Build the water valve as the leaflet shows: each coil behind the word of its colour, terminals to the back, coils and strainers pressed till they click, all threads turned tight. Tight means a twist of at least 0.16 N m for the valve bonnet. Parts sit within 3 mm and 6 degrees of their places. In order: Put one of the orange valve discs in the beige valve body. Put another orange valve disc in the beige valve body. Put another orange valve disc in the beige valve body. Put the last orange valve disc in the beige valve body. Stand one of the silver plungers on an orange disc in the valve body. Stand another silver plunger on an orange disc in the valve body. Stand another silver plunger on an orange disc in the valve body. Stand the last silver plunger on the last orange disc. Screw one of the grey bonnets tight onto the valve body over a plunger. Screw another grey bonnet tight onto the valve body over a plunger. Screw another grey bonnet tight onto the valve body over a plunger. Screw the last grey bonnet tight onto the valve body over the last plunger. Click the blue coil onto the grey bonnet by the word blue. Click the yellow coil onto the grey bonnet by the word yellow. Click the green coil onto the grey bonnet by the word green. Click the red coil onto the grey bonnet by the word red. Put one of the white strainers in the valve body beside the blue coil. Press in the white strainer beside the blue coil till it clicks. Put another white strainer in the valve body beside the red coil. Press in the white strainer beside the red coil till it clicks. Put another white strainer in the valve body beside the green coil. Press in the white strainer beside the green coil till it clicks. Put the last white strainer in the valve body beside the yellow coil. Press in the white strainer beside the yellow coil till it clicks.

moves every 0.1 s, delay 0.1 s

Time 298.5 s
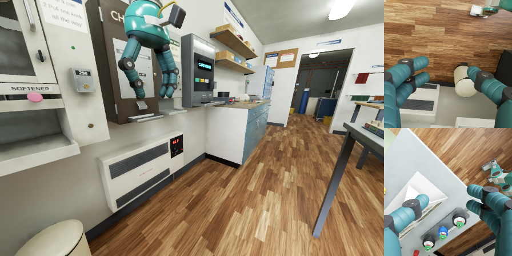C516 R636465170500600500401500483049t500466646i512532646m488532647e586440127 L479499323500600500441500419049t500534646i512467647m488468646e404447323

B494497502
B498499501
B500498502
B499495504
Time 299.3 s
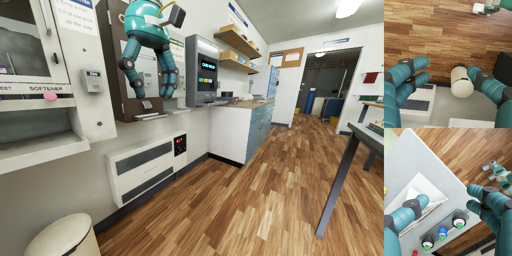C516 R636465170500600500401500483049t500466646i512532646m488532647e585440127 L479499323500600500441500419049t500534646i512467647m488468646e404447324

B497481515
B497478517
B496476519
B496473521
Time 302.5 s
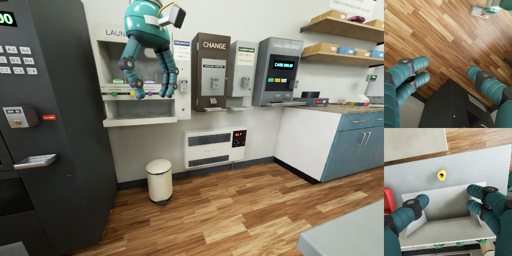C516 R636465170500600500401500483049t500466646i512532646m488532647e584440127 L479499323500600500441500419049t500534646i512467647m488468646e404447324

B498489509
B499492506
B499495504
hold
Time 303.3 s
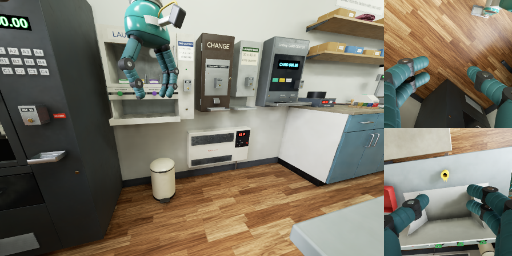C516 R636465170500600500401500483049t500466646i512532646m488532647e585440127 L479499323500600500441500419049t500534646i512467647m488468646e404447322

hold
hold
R500508501
R501517503
R502527504
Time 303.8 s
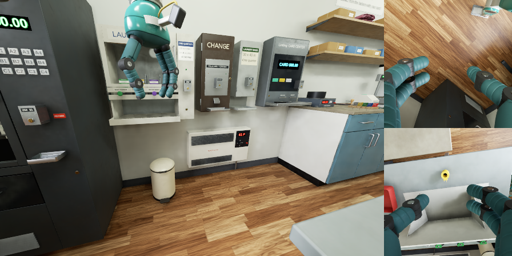C516 R636465170500600500401500483049t500466646i512532646m488532647e585440126 L479499323500600500441500419049t500534646i512467647m488468646e404447322

R502535505
R503546507
R504553508500499499500
R504556509
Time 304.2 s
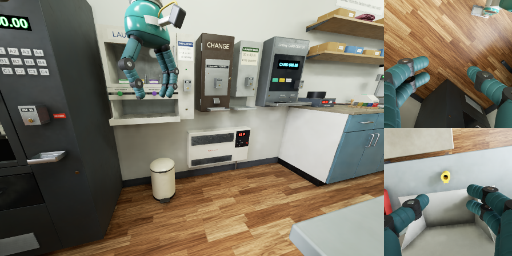C516 R637481173500600500401500483049t500466646i512532646m488532647e585443124 L479499323500600500441500419049t500534646i512467647m488468646e404447322

R503556508
R503555508
R503552508
R503543507
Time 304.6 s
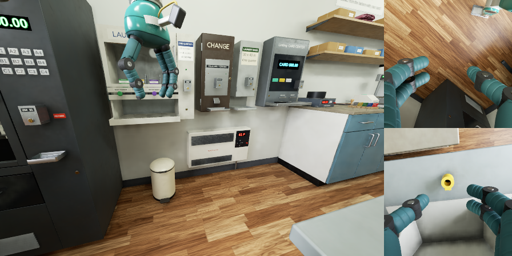C516 R638506177500600500402500483049t500466646i512532646m488532647e586447124 L479499323500600500441500419049t500534646i512467647m488468646e404447322

R502534506500499500500
R501523504e504501507
R500515502e502498505
R500506501e501499501
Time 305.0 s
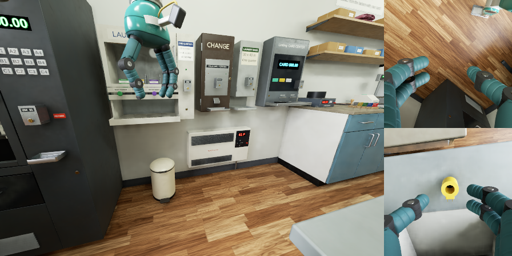C516 R639521179500600500402500482049t500466646i512532646m488532647e589448127 L479499323500600500441500419049t500534646i512467647m488468646e404447322

hold
hold
hold
R500507503500501500500
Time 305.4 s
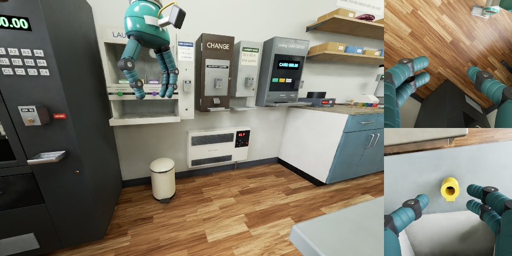C516 R639523179500600500402500482049t500466646i512532646m488532647e589448127 L479499323500600500441500419049t500534646i512467647m488468646e404448322

R499514506500502500500
R498521506500502500500
R498524505500503500500
R499523503
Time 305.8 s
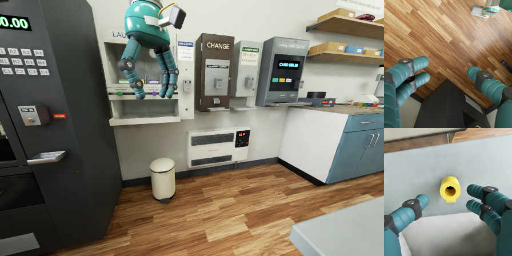C516 R639528181500600500401500484049t500466646i512532646m488532647e590449129 L479499323500600500441500419049t500534646i512467647m488468646e404448322

R499518501500502500500t500504500i500496500m500496500
R500513500t500507498m500495499
R500508500t500503500i500497500m500497500
R500504500t500508498i500494499m500494499
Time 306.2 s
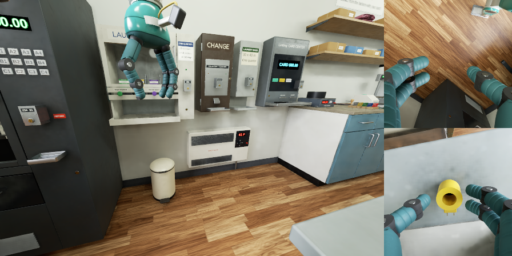C516 R639537182500600499401500487044t500469645i512530646m488530646e592451131 L479499323500600500441500419049t500534646i512467647m488468646e404448322

Rt500516495i500487497m500487497
Rt500499500i500500501m500501500
Rt500493502i500504501m500504501
Rt500496502i500502501m500502501
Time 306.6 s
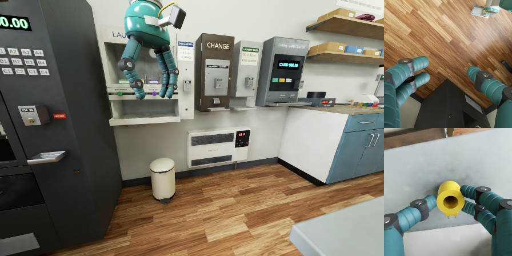C516 R639538182500600500401500487028t500478643i512523645m488523645e592451131 L479499323500600500441500419049t500534646i512467647m488468646e404448322

Rt500504500i500497500m500497500
Rt500509498i500493499m500493499
Rt500504500i500496500m500496500
Rt500500501i500496500m500496500
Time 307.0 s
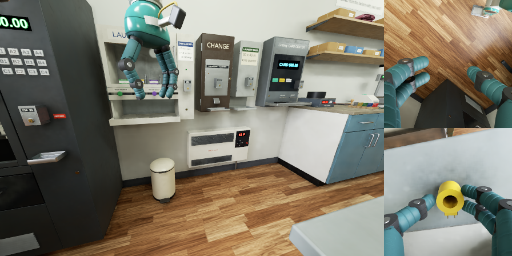C516 R639538182500600500401500487030t500477644i512524646m488524646e592451131 L479499323500600500441500419049t500534646i512467647m488468646e404448322

Ri500499500m500500501
Rt500504499i500497499m500498499
Rt500509497i500496498m500496498
Rt500508497
R500495500t500508498i500494499m500494499
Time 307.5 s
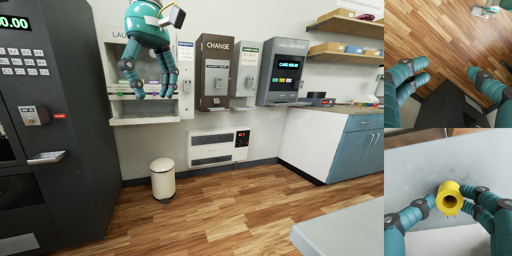C516 R639538182500600500401500487028t500477645i512522646m488522646e592451131 L479499323500600500441500419049t500534646i512467647m488468646e404448322

R500489499
R500478499
R500468497
R500456497
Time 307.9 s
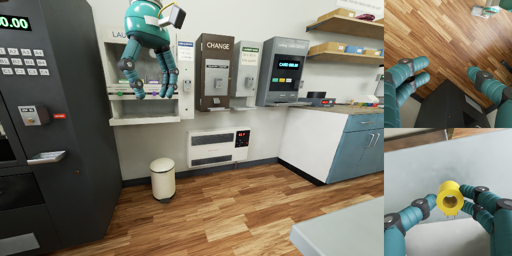C516 R639531182500600500401500487027t500478645i512522647m488522646e591450129 L479499323500600500441500419049t500534646i512467647m488468646e404448322

R500447497
R500440498
R499437498
R499435499
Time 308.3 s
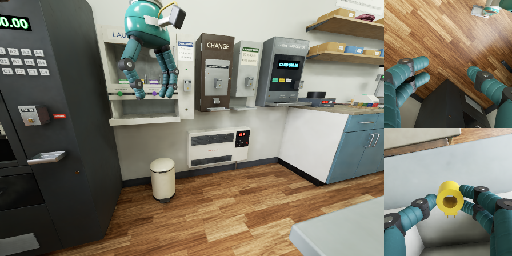C516 R639508180500600500401500487027t500478645i512522647m488522646e588447126 L479499323500600500441500419049t500534646i512467647m488468646e404448322

R499435499e498487507
R499436500e500486510
R497436503500501500500e502484515
R492442514500502500500
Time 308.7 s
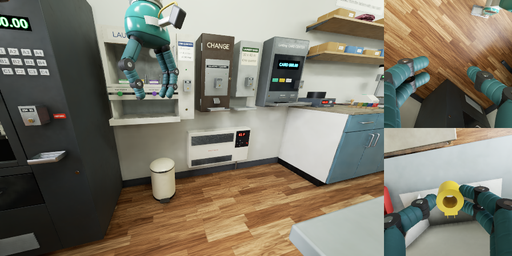C516 R638479180500600500401500487027t500478645i512522647m488522646e587442128 L479499323500600500441500419049t500534646i512467647m488468646e404447322

R486448527500504500500
R480466542500506501500
R476483554500507500500
R473496558500508500500e506487530
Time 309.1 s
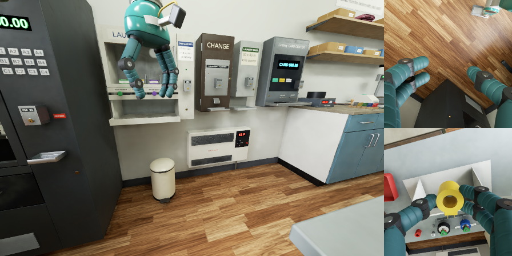C516 R631460194500600500400500494027t500478645i512522647m488522646e590435139 L479499323500600500441500419049t500534646i512467647m488468646e404447323

R471502558500508500500e503486530
R469507556500508500500
R467513554501508500500
R466518552501508501500
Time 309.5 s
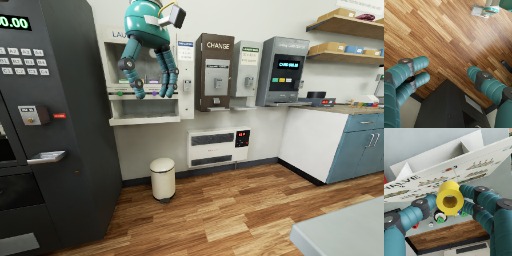C516 R618462219501600499400501506027t500478645i512522647m488522646e592429152 L479499323500600500441500419049t500534646i512467647m488468646e404447322

R465521549501508501500e501494530
R463523548501508500500
R462522547501508500500
R462525547500508501500
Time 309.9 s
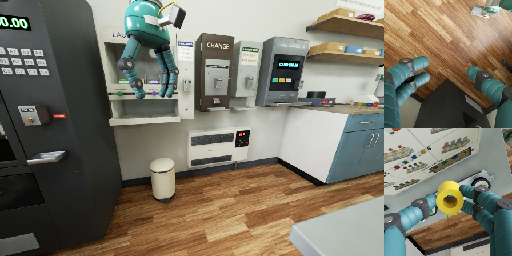C516 R603471240501600500402501518027t500478645i512522647m488522646e592427166 L479499323500600500441500419049t500534646i512467647m488468646e404448322

R462524547501508501500e496498541
R460523545501508500500e492496540
R457521543501508500500e489497542
R453519540501508500500e487499542
